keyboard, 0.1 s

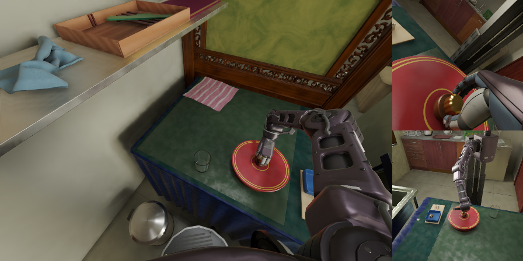R 309 625 327, 0 100 1, -37 1 -93, 37, tips 12 15 104, 20 64 105, 5 64 105, -8 34 55, -18 33 50. Base. Camera 724, 0 78 62, 100 0 0

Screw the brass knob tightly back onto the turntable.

> x3 thumb 0 2 0 index 0 -2 0 middle 0 -3 0
